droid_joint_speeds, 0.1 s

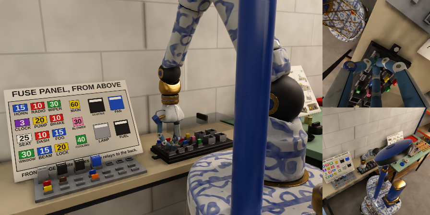R joints -31 22 -10 127 7 32 5, 388 135 55, 0 -1 -100, 98 20 0, 1, tips 0 -12 146, 6 4 145, -7 4 145. Torso joints 524. Base. Camera -384 394 376, 94 -27 -22, -29 -96 -3

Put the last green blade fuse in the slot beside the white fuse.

[0.02, 0.08, 0.02, 0.01, 0.02, -0.08, -0.02, 0.99, 0.000, 0.000, 0.000, 0.000, 0.000, 0.000, 0.000, 0.000, 0.000, 0.000, 0.000, 0.000, 0.00]
